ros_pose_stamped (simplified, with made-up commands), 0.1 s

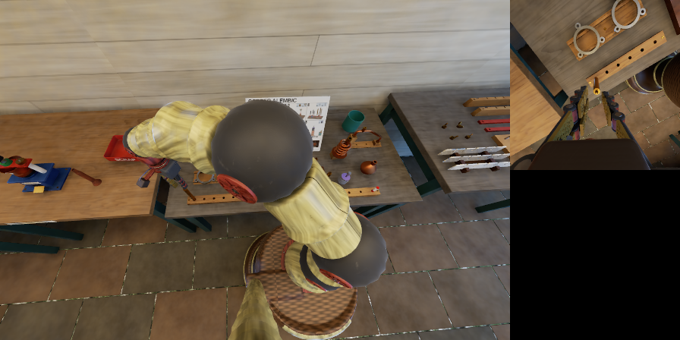R 346 472 211, 0 0 -100, -50 -87 0, 26. Base. Camera 39 192 872, 47 -3 -88, -6 -100 0
pose: {position: {x: 0.3455, y: 0.4716, z: 0.2110}, orientation: {x: -0.966, y: 0.260, z: -0.001, w: 0.001}}
gripper: {position: 0.0264}
base: {forward: 0.0000, left: 0.0000, turn_left: 0.000}

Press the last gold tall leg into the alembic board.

pose: {position: {x: 0.3452, y: 0.4696, z: 0.1983}, orientation: {x: -0.966, y: 0.260, z: -0.001, w: 0.001}}
base: {forward: -0.0001, left: 0.0000, turn_left: 0.000}
